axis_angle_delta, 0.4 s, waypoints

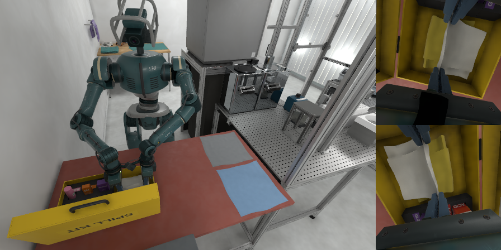R 564 -129 78, 11 5 -99, 98 14 11, 5. L 545 -11 81, 13 -15 -98, -98 -14 -11, 3. Base. Camera 1096 86 843, -78 15 -60, 16 99 4

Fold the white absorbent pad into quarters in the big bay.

right position: 2.7 0.3 -3.0; rotation: -0.14 0.99 0.00 1.8; gripper: 0.7
left position: 2.5 0.4 -3.0; rotation: -0.20 0.98 -0.02 2.2; gripper: 0.0
